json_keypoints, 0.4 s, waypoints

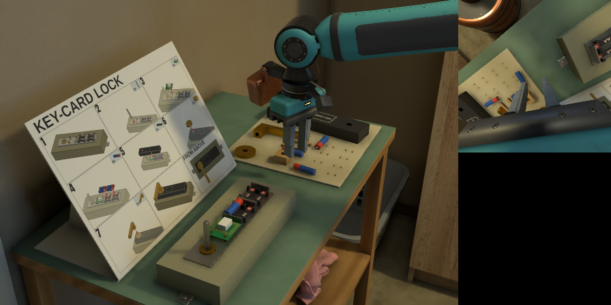R 644 31 84, 0 1 -100, 43 90 1, 29. Camera 322 1074 701, 36 -79 -50, -92 -40 -2
{"arm": {"points": [643.7, 29.9, 204.4, 633.3, 9.0, 84.2, 654.3, 53.0, 84.6]}}

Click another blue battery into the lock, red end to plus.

{"arm": {"points": [635.2, -8.6, 174.4, 629.7, -31.4, 54.3, 639.6, 15.3, 54.5]}}
